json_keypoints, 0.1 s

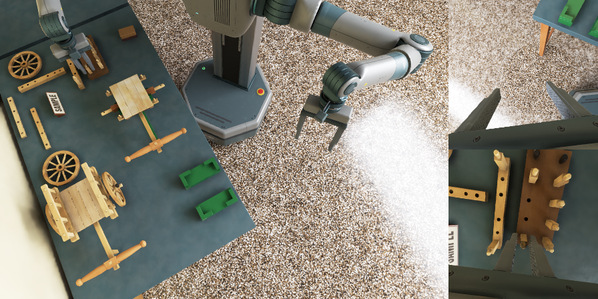R 456 -433 53, 0 0 -100, -81 58 0, 26. L 430 519 219, 28 11 -95, 1 -99 -11, 100. Base. Camera 853 395 1136, -28 -14 -95, -43 90 0
{"right": {"points": [456.5, -433.4, 172.8, 474.8, -446.8, 52.8, 437.7, -420.0, 52.8]}, "left": {"points": [397.2, 505.3, 334.0, 431.2, 459.2, 212.6, 429.4, 578.4, 226.2]}, "base": [0.0, 0.0, 0.000]}

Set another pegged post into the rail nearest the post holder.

{"right": {"points": [456.2, -432.9, 172.8, 464.1, -438.8, 52.8, 447.8, -427.1, 52.8]}, "left": {"points": [396.9, 505.3, 334.1, 431.0, 459.1, 212.8, 429.2, 578.4, 226.3]}, "base": [0.1, 0.2, 0.000]}
